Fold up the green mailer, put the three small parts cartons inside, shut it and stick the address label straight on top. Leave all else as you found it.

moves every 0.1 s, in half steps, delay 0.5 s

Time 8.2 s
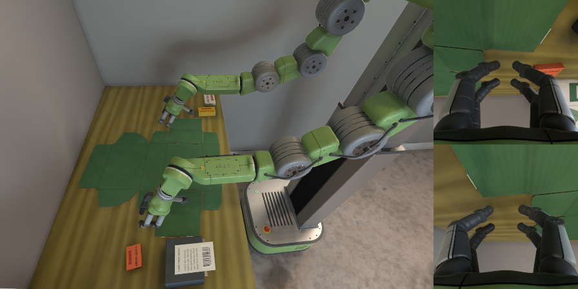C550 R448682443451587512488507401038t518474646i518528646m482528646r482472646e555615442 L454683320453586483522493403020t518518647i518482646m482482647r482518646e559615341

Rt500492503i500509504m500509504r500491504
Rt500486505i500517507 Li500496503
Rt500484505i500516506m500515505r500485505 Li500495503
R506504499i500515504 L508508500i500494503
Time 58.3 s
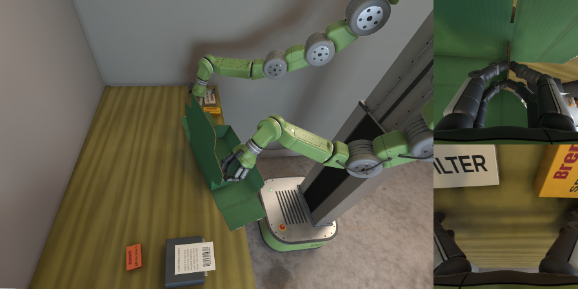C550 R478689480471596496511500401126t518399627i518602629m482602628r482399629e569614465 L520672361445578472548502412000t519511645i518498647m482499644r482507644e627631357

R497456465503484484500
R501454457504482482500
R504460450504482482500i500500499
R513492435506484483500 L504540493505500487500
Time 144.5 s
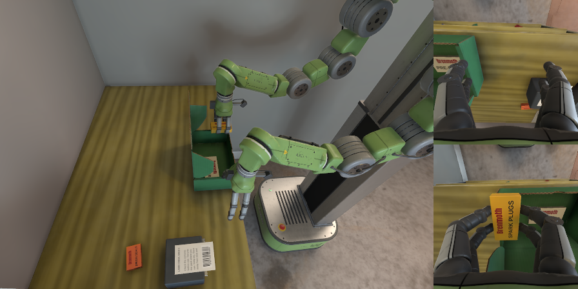C550 R515660408500600501513501401041t518472646i518529646m482529646r482472646e585616434 L524660334486599498513500401126t519574647i518426647m482426647r482574647e607617348

R461568480
R476566497
R489556504t500505498i500491498m500492498r500508498
R499534506t500501500i500498500m500498500r500502500
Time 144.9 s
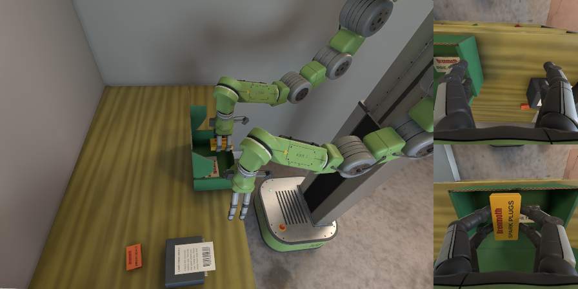C550 R513664388501600501514501401041t518472646i518529646m482529646r482472646e578613424 L525660334486599498513500401126t519574647i518426647m482426647r482574647e607617348

R501512504t500499500i500501500m500501500r500499500
Rt500499500i500502500m500502500r500499500
Rt500498500i500502500m500502500r500498500
Rt500498500i500502500m500502500r500498500
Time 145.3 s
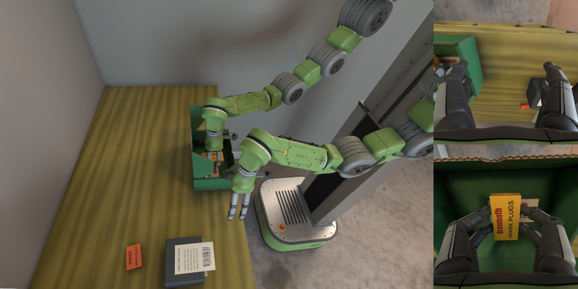C550 R506678383501600501514501401041t518472646i518529646m482529646r482472646e573612421 L524660334486599498513500401126t519574647i518426647m482426647r482574647e607617348

Rt500496500i500504500m500504500r500496500
hold
Rt500497500
R503500505
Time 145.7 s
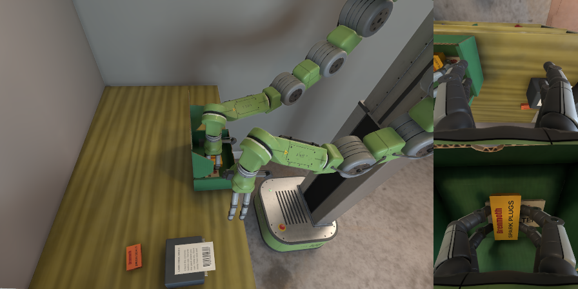C550 R506681384500600500514500401045t518470647i518531647m482531647r482470646e573612422 L525660334486599498513500401126t519574647i518426647m482426647r482574647e607617348

hold
hold
hold
R505460503499500516500 L476506467499496506500
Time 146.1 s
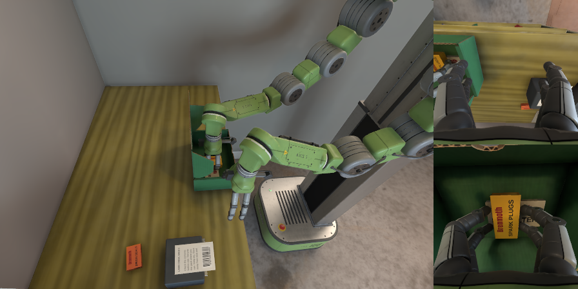C550 R506681384500600500514500401052t518466647i518534647m482534647r482466646e573612422 L524660334486599498513500401126t519574647i518426647m482426647r482574647e607617348

R515424505496500528500t500497500i500503500m500503500r500497500 L454512437498492510500
R541414510498500522500t500492500i500508500m500509500r500491500 L467506452498494508500
R559424522t500487500i500514500m500514500r500486500 L489500483
R551440549t500483500i500517500m500517500r500483500 L500498498
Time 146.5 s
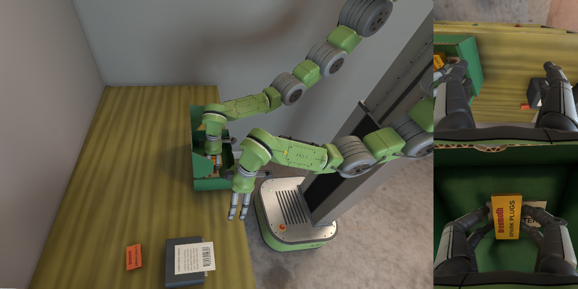C550 R506681384500600500514500401054t518465647i518535647m482535647r482466646e574613422 L524660334486599498513500401126t519574647i518426647m482426647r482574647e607617348

R529458577t500482500i500519500m500518500r500481500
R509476598t500482500i500519500m500519500r500481500
R495490605t500482500i500519500m500519500r500481500
R489498606500500498500t500486500i500515500m500516500r500484500
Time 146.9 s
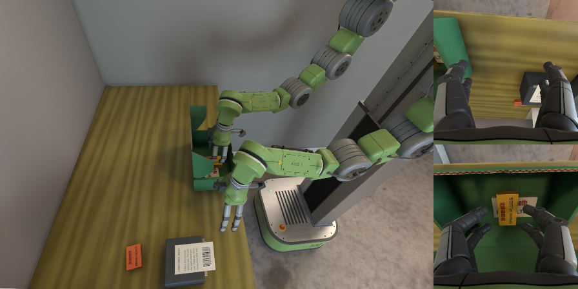C550 R513665386485599498514500401068t518458647i518541647m482542647r482459647e587620427 L518662325482598497517500401126t519574647i518426647m482426647r482574647e602617345

R487500605
R489500606t500496500
R489500606i500501500
R489500606r500501500
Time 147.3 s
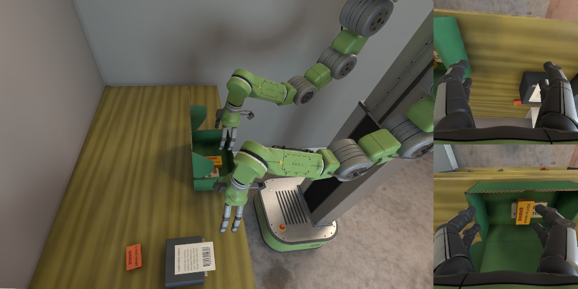C550 R516659405486599498514500401114t518435647i518565647m482565647r482435647e592622436 L518661325482598497517500401126t519574647i518426647m482426647r482574647e602617345

R488500598
R492500560
R498500520
hold
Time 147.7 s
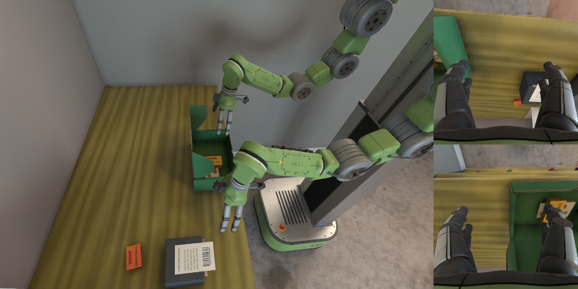C550 R513659428486599497514499401126t518426647i518574647m482575647r482425647e593623444 L518661325482598497517500401126t519574647i518426647m482426647r482574647e603617345

R502498498
hold
hold
B502500500
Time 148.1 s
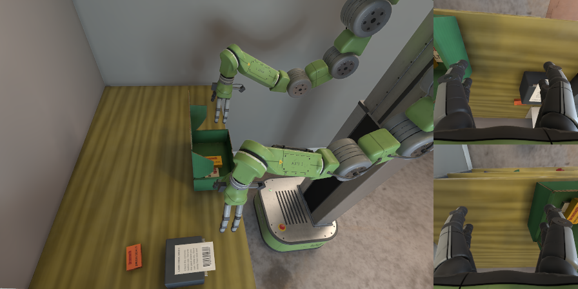C550 R511660442486599497514499401126t518425647i518574647m482574647r482426647e592623449 L518661325482598497517500401126t519574647i518426647m482426647r482574647e603617345

B504500500
B505500500
B506500500
B507500500
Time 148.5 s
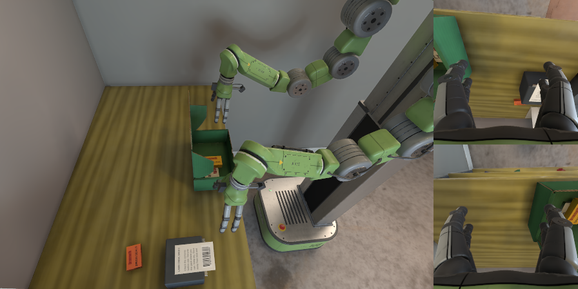C550 R511660441486599498514500401126t518425647i518574647m482574647r482426647e592623448 L518661325482598497517500401126t519574647i518426647m482426647r482574647e603617345

B508500500
B509500500
B509500500
B510500500
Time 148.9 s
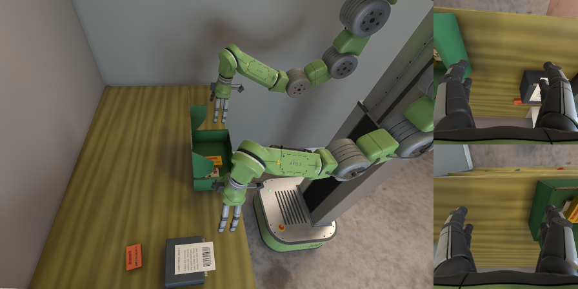C550 R509660441486599498514500401126t518425647i518574647m482574647r482426647e590623448 L516662325482598497517500401126t519574647i518426647m482426647r482574647e600617344

B510500500
B511500500
B510500500
B510500500
